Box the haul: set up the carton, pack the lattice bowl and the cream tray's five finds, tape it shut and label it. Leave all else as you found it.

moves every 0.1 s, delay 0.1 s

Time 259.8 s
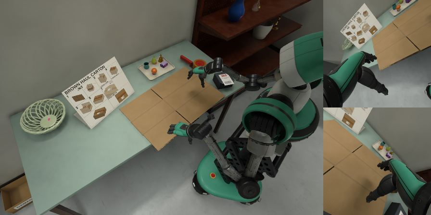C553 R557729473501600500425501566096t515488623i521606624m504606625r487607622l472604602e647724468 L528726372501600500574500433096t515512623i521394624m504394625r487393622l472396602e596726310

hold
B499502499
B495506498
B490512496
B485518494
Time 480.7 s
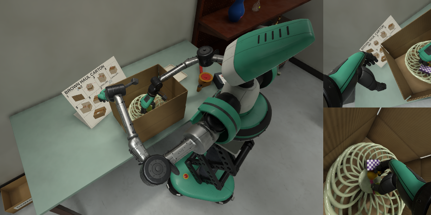C553 R482757434517598512420521443034t515524625i525573624m506573624r490541564l479539559e564681479 L442689395500600500565500424075t515499625i521408625m504409626r487407621l473406607e495661303

Ri497499501m501503502
Ri497498501m502502502
Ri497497500m502501502
R504500502i497496500m502501501
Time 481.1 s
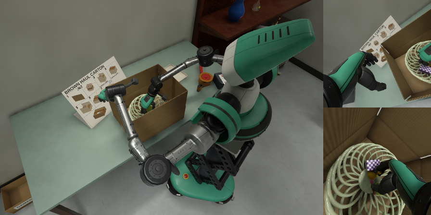C553 R482757434517598512420520443034t515524625i524573626m505573626r490540566l479539559e564681479 L442689394500600500565500424075t515499625i521408625m504409626r487407621l473406607e495661303

R509500505m502500501
R513500507i497495500m503500501
R515499509i497495499m503499501
R513500507i497495499m503499500
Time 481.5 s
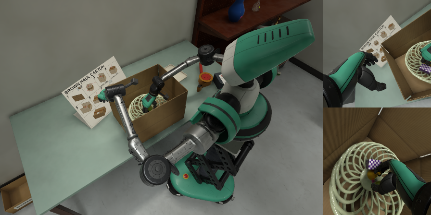C553 R485757435516598512420520443033t515524625i524572626m505572626r490540566l479539559e566681482 L442689394500600500565500424075t515499625i521408625m504409626r487407621l473406607e495661303

Ri497495499m503499500
R503500501i497495499
R501500501
Ri497495499m504499500
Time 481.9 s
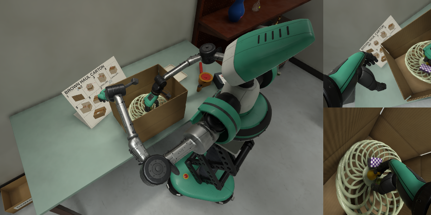C553 R488757436517598512420521443031t515524625i524571626m505570626r490540566l479539559e568681485 L442689395500600500565500424075t515499625i521408625m504409626r487407621l473406607e495661303

Ri499499500m501499499
Rt500496501i499504501m501497499
Rt500485502i498515502m500487488
Rt500473500i496527500m500474468
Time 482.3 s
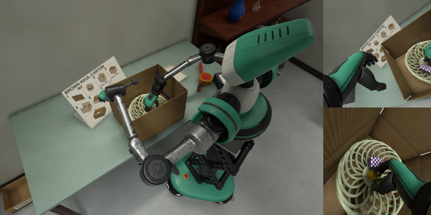C553 R488757437517598512420521443034t515522625i525572626m505569625r490540566l479539559e569681485 L442689395500600500565500424075t515499625i521408625m504409626r487407621l473406607e495661303

Rt500470497i492529497m500476459
Rt501478496i493520496m501489467
Ri495510497m501497483
Ri498503499m501499493
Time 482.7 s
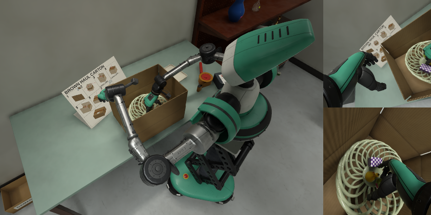C553 R488757437517598512420521443070t515489623i516605624m506543579r490540566l479539559e569681485 L442689395500600500565500424075t515499625i521408625m504409626r487407621l473406607e495661303

Rm500501495
hold
Rm500501498
hold
R500498500
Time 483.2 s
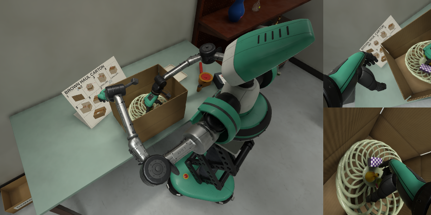C553 R488757437517598512420521443072t516488623i516606624m506544574r490540566l479539559e569681485 L442689395500600500565500424075t515499625i521408625m504409626r487407621l473406607e495661303

R500487499
R499474499
R498465498e500480505
R497463498
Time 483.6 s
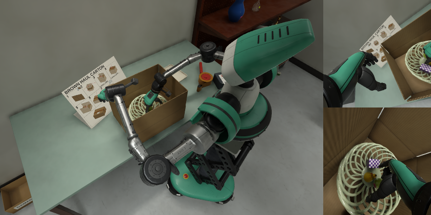C553 R487750436517598512420521443072t516488623i516606624m506544574r490540566l479539559e569678486 L442689395500600500565500424075t515499625i521408625m504409626r487407621l473406607e495661303

R496462496
R495462496
R496473496
R498488498
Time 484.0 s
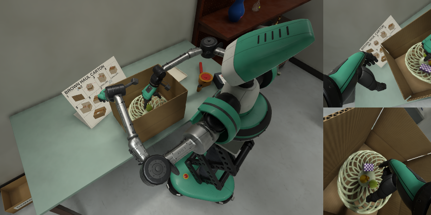C553 R486735435517598512420521444072t516488623i516606624m506544574r490540566l479539559e568671486 L442689395500600500565500424075t515499625i521408625m504409626r487407621l473406607e495661303

hold
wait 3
R500500501
hold
hold
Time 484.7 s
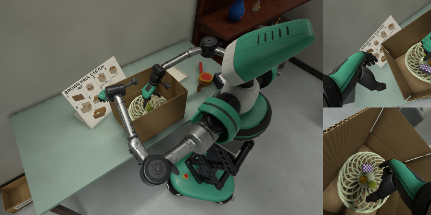C553 R485734435517598512420521443072t516488623i516606624m506544574r490540566l479539559e567670486 L442689395500600500565500424075t515499625i521408625m504409626r487407621l473406607e495661303

R500500500
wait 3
Ri501500500m500500505
Ri504500500m499502523
Ri507500500m499525543
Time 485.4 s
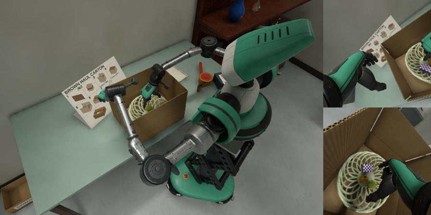C553 R485734435517598512420521443071t516488623i517605624m506543583r490540566l479539559e567670486 L442689395500600500565500424075t515499625i521408625m504409626r487407621l473406607e495661303

Ri507501501m500557543
Rm501558525
Rm501533506
Rm501514499
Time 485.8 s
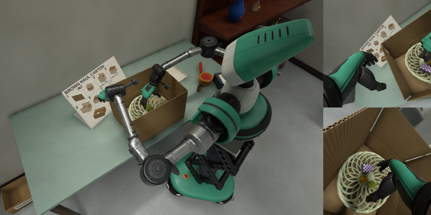C553 R485734435517598512420521443096t516488623i524606624m506599626r490540566l479539559e567670486 L442689395500600500565500424075t515499625i521408625m504409626r487407621l473406607e495661303

hold
hold
R500475501t500502501i500497501m500498500
R501449501t499504502i500495502m500495500e503475504
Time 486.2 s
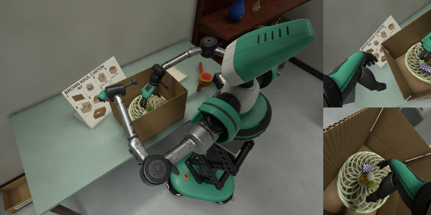C553 R485734435517598512420521443096t516488623i524606624m507606625r490540566l479539559e567670486 L442689395500600500565500424075t515499625i521408625m504409626r487407621l473406607e495661303

R501432501e501467502
R502434502t500505501i500495501e501469500
R505441507500501500500i500499500e505474503
R509451515500502500500t500507501i500498500m500497500r500500499l500500499e511479508
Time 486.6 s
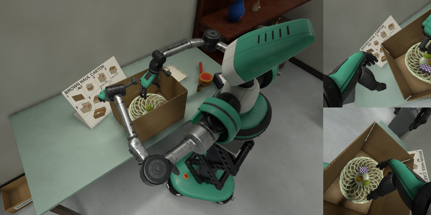C553 R486706436517598512420520444091t515494624i524599626m506602625r490540566l479539559e569657487 L442689394500600500565500424075t515499625i521408625m504409626r487407621l473406607e495661303

R516466526500505501500t500503500i500497499m500495500r499500500l500499500e521487517
R522477537500507501500t500503500i500499500m500498500e531492524
R529490548500509502500t500508501i500497501m500496501r500500499l500500499e540498529
R533498553499510502500t500503500i500496500m500495500r500500501l501500500e547503530
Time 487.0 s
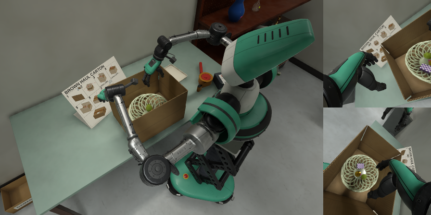C553 R492696447516598511416519450085t515498625i524598626m506598625r490540565l479539559e576653493 L442689394500600500565500424075t515499625i521408625m504409626r487407621l473406607e495661303

R535501556499511502500t500502500i500497500e552505528
R535504556499511501500t500500499i500499499m500495500r500500501l500500501e552506523
R535504556500510502500t500502499i500497499e551506518
R534503556500510502500m500495500e553506514
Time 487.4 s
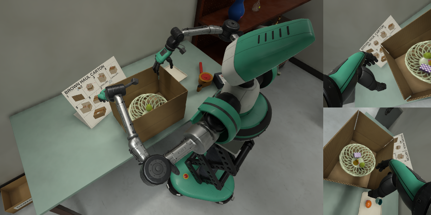C553 R506697469514599507409516463076t515502625i524594626m506592625r490540566l479539560e596655504 L442689395500600500565500424075t515499625i521408625m504409626r487407621l473406607e495661303

R532505555500511502500t500503500i500495500m500497500e548506509
R529507554500511502500t500505501m500497500
R521514550500511502500t500511500i500494500m500495499r500500498l501500498
R512521546500512502500t500501500i500499500m500499500r500499500l501500500
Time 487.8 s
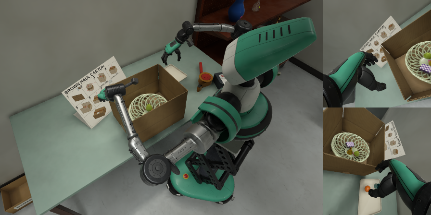C553 R519700493511599505403511478063t515509625i524587625m506586625r490540566l479539559e619659509 L442689395500600500565500424075t515499625i521408625m504409626r487407621l473406607e495660303

R499529541500513502500t500505500i500496500m500497500r500500499l500500499
R489536537500513503500t500496500i500500501m500501500r500500501l500500501
R480543533499514503500i500499500
R474547530499514503500i500501500e480514500
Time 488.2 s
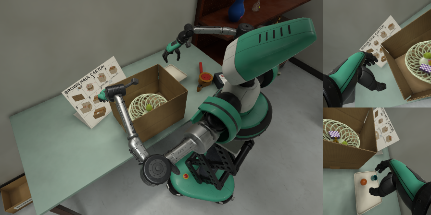C553 R517712507508600503401509494061t515510625i524586626m506585625r490540566l479539559e621662509 L442689395500600500565500424075t515499625i521408625m504409626r487407621l473406607e495660302

R470550528500515503500e473515499
R469551528501515504500e472519497
R468550528500515504500e468520494
R469551528500514504500e466522491
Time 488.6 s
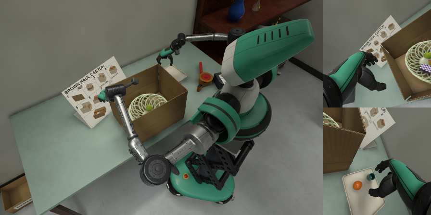C553 R506732518505600501401505514064t515507625i524586626m506586625r490540566l479539560e612669509 L442689395500600500565500424075t515499625i521408625m504409626r487407621l473406607e495661303

R469552527500514504500e462523488
R471549525501514504500
R480531516501509503500
R491512506501504502500
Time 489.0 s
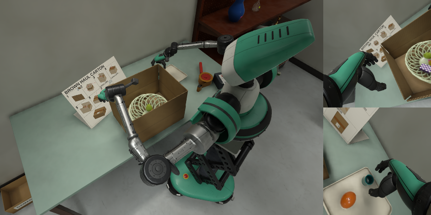C553 R494752529501600499405502532064t515507625i524586626m506586625r490540566l479539560e597678504 L442689395500600500565500424075t515499625i521408625m504409626r487407621l473406607e495661303

hold
R500499499
hold
R499500500500505500500
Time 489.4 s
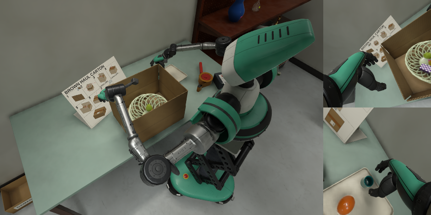C553 R493752530500600500406500534064t515507625i524586626m506586625r490540566l479539560e595680503 L442688395500600500565500424075t515499625i521408625m504409626r487407621l473406607e495661303

R498500499500514500500
R499500499500522500500
R499499499500525500500
R500499499500526500500
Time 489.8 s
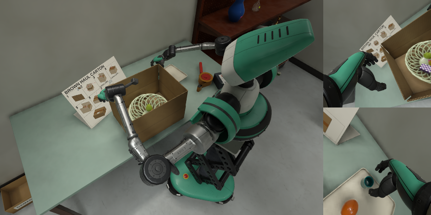C553 R493753530500600500415500552064t515507625i524586626m506586625r490540566l479539560e594679503 L442689395500600500565500424075t515499625i521408625m504409626r487407621l473406607e495661303

R499499499500526500500
R500500499500525500500
R499500499500525500500e485499493
R500500499500520500500
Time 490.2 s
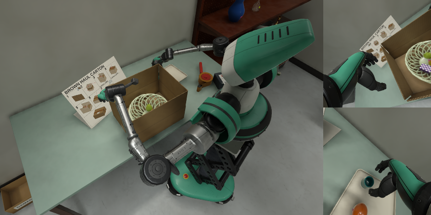C553 R493753529500600500441500581064t515507625i524586626m506586625r490540566l479539560e589679500 L442689395500600500565500424075t515499625i521408625m504409626r487407621l473406607e495661303

R500499500500511500500
hold
hold
hold
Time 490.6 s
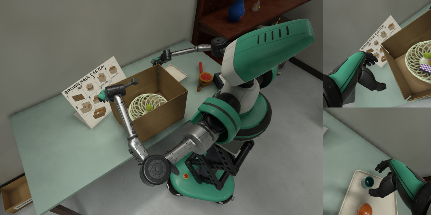C553 R493752529500600500449500586064t515507625i524586626m506586625r490540566l479539560e587679500 L442689395500600500565500424075t515499625i521408625m504409626r487407621l473406607e495661303

R500515500
R500529500
R500534500
R499527500
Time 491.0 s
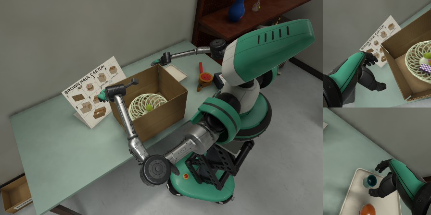C553 R493760529500600500449500586064t515507625i524586626m506586625r490540566l479539560e586682498 L442689395500600500565500424075t515499625i521408625m504409626r487407621l473406607e495661303

R500525500
R501523500t500502500i500498500m500497501
R501516500t500504500i500496500m500495501
R500507500t500504500i500495500m500495500
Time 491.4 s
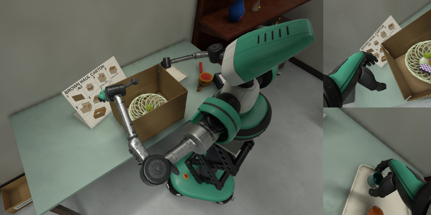C553 R493769529500600500449500586062t515508625i524585626m506585625r490540566l479539560e584687495 L442689395500600500565500424075t515499625i521408625m504409626r487407621l473406607e495661303

R500502500t500504500i500495500m500495500
Rt500504500i500495500m500494500
R500500500t500504500i500495500m500495500
R500500500t500504500i500495500m500494500
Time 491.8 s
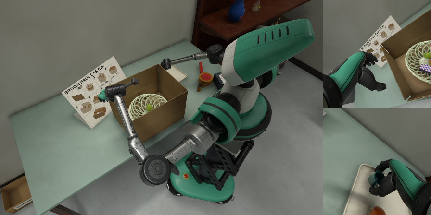C553 R493771529500600500449500586049t515514625i524578626m506577626r490540566l479539560e583688494 L442689395500600500565500424075t515499625i521408625m504409626r487407621l473406607e495661303

Rt500504500i500495500m500494500
R500500500t500499500i500498500m500499500
Rt500507499i500498499m500498498r500500499l500500499
R500501500t500514498i499495499m500495498r500500497l500500497
Rt501519497i499492499m500492498l501500497
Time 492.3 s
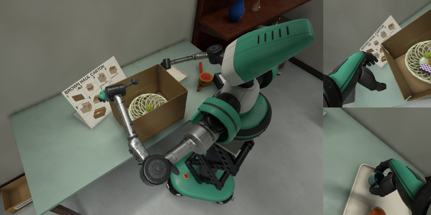C553 R493771529500600500449500586046t515514625i524575625m506575626r490540566l479539560e583689494 L442689395500600500565500424075t515499625i521408625m504409626r487407621l473406607e495661303

R500499500i499492499r500500497
R500493500t501518497i499491499m500490498r500500497l501501497e501493503
R500483500
R500466500r500500497
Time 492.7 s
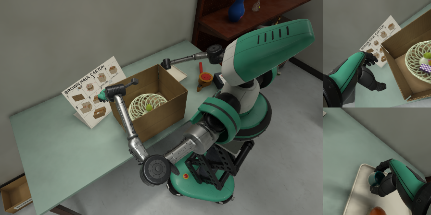C553 R492770529500600500449500586043t515516624i524574625m506574625r490540561l479540555e583686495 L442689395500600500565500424075t515499625i521408625m504409626r487407621l473406607e495661303

R501453500r500501497l500500498
R501445500
R501448500r500501498l500501498e509475511
R500466499
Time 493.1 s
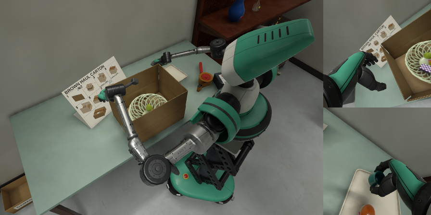C553 R493754529500600500449500586043t515516624i524574626m506574625r490541559l479540553e587680499 L442689395500600500565500424075t515499625i521408625m504409626r487407621l473406607e495661303

R500485500r500501498
hold
Rr499501499l500501499
R500499500
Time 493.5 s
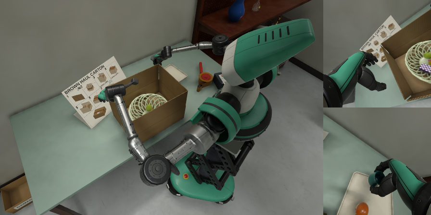C553 R493746529500600500449500586043t515516624i524574626m506574625r490542557l479541552e588676501 L442689395500600500565500424075t515499625i521408625m504409626r487407621l473406607e495661303

hold
hold
R500499499
hold
hold
R500499500
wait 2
R513479489500491499500
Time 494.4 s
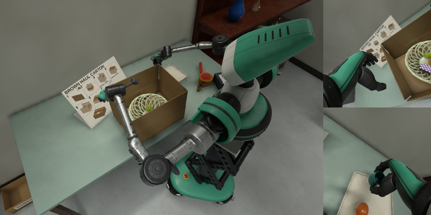C553 R493745529500600500449500586043t515516624i524574626m506574625r490542556l478542551e588676501 L442689395500600500565500424075t515499625i521408625m504409626r487407621l473406607e495661303

R525459477500482497500
R533445471500477497500
R534446469500477496500e544473514
R534446470499477496500e542474510
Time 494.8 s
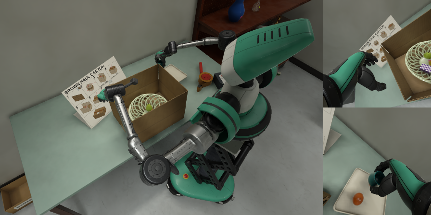C553 R500733522502600500434501575043t515516624i524574626m506574625r490542556l478542551e600670506 L441689395500600500565500424075t515499625i521408625m504409626r487407621l473406607e495661303

R533447469499476495500e538477506
R531448469499476495500e535482503
R528449469499476495500e528484501
R520455467499478495500e517485500
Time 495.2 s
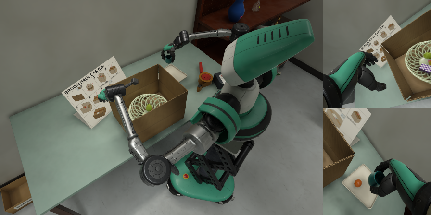C553 R513712510507600502414505551043t515516624i524574626m506574625r490542556l478542551e616661509 L442689395500600500565500424075t515499625i521408625m504409626r487407621l473406607e495661303

R510462465499479496500e503485499
R494470461499480496500e486488498
R480478459499480496500e471489498
R466488456499482496500
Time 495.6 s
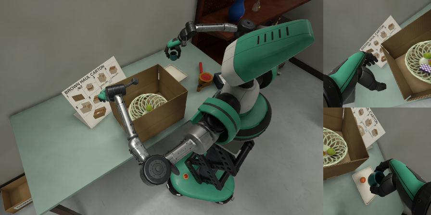C553 R518697497511599504403510524043t515516624i524574626m506574625r490542556l478542551e618655509 L442688395500600500565500424075t515499625i521408625m504409626r487407621l473406607e495661303

R457493455500483497500
R452497453500484498500
R450498453500484498500e443495480
R450498453499484498500e442496474
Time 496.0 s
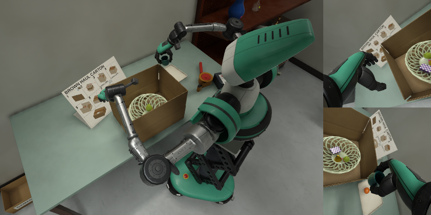C553 R502693480515599507401515500043t515516624i524574626m506574625r490542556l478542551e598653505 L442689395500600500565500424075t515499625i521408625m504409626r487407621l473406607e495661303

R450497454499484498500e443496468
R450499454500484498500
R450500455500485499500
R456509459500487499500
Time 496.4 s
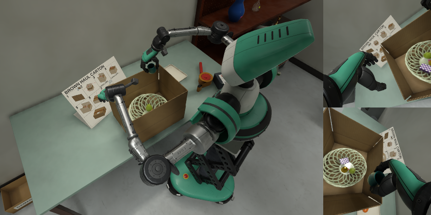C553 R482693461517598509404519478043t515516624i524574626m506574625r490542556l478542551e575652492 L442689395500600500565500424075t515499625i521408625m504409626r487407621l473406607e495661303

R463518466500489499500
R474531477500492500500
R482542486500495501500e486520483
R490554494e493523493
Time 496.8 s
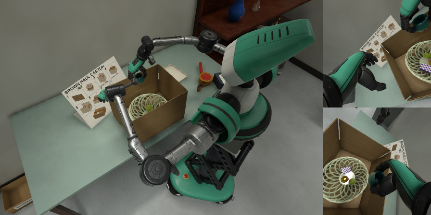C553 R467699447518598512409521463043t515516624i524574626m506574625r490542556l478542551e560656476 L441689394500600500565500424075t515499625i521408625m504409626r487407621l473406607e495661303

R495560498e496526497
R497563500e499529498
R497563500e497530494
R497563498e497530490
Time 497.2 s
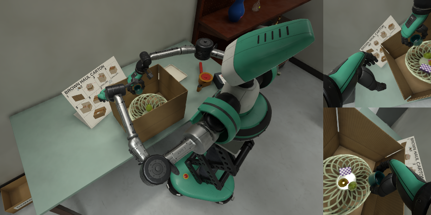C553 R464722445517598512410521461043t515516624i524574626m506574625r490542556l478542551e558666473 L442689395500600500565500424075t515499625i521408625m504409626r487407621l473406607e495661303

R497563498e496531486
R497563498e496532482
R497560499e496533477
R498547499e498528478
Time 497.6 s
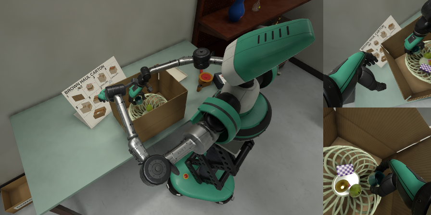C553 R463750444517598512410521461043t515516624i524574626m506574625r490542556l478542551e556682465 L442689395500600500565500424075t515499625i521408625m504409626r487407621l473406607e495661303

R500531500t501514498i500493499m500493498r500501499e499520485
R500515501t500505500i500498500m500498500r500501500
Rt500499500i500501500m500501500r500499500
R499499501i499502500m500502500r500499500
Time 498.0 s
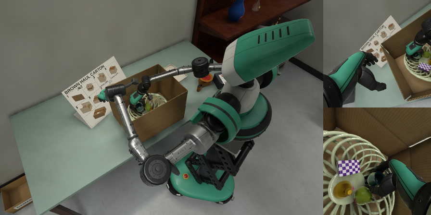C553 R463761443517598512410520461044t516515624i524574626m507574626r490543556l478542551e556687461 L442689394500600500565500424075t515499625i521408625m504409626r487407621l473406607e495661303

R500498501t500499500i500502500m500503500
Rt500499500i500503500m500504500
Rt500496500i500507500m499510500r500500502l500499501
Rt499495500m499511500r500499504
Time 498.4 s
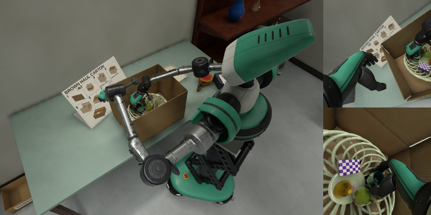C553 R463761444516598512410520461048t516513625i524576626m507574625r490542556l478542551e556687462 L442689395500600500565500424075t515499625i521408625m504409626r487407621l473406607e495661303

Rm499512500r500501505l501498505
Rt500498500m499509500r500499506l501499503
R499500500m499506500l501498504
R499491500t500501500r500498503l501498503
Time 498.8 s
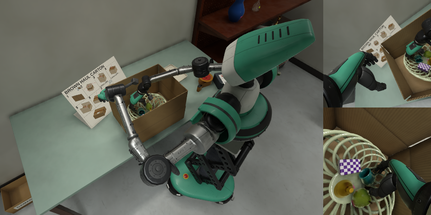C553 R463761444516598512410520461059t515509625i524582626m506582625r490541563l479540555e556687462 L442689395500600500565500424075t515499625i521408625m504409626r487407621l473406607e495661303

R500472500r500500502
R500453501r500500502l500500502
R501441502t500502500
R503437502m500500501e502469519
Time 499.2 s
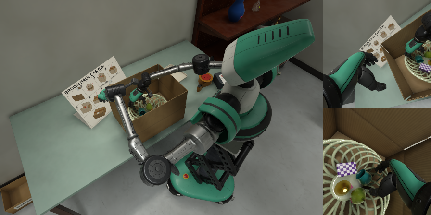C553 R463752444516598512410520461060t515510625i524582626m506586625r490540565l479538558e556683466 L442689395500600500565500424075t515499625i521408625m504409626r487407621l473406607e495661303

R504433502m501496501l500501501e502466516
R505430502m501495500e502464513
R505429502
R507432504
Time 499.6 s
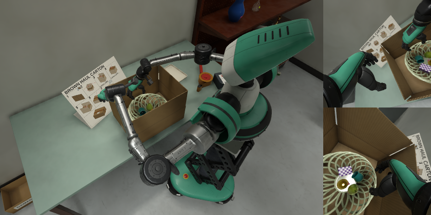C553 R464726445516598512410520462057t515511625i524582626m506584626r490540566l479539559e558670473 L442689395500600500565500424075t515499625i521408625m504409626r487407621l473406607e495661303

R510437508500501499500
R517448514500503500500m500501500
R526462523500505501500e524482529
R536477533499507501500t500499500i500501500e534490539
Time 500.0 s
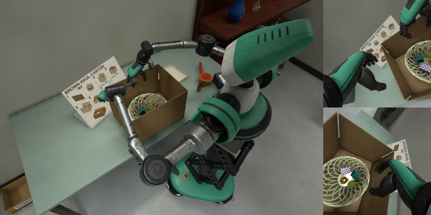C553 R469699449516598512409519464057t515511625i524583626m506583625r490540566l479539560e563658481 L441689394500600500565500424075t515499625i521408625m504409626r487407621l473406607e495661303

R545491542499508501500e545498545
R551501546499509501500t500498500i500502500m500501500e553503545
R553504548499510502500
R553503548499511501500t500498500m500502500
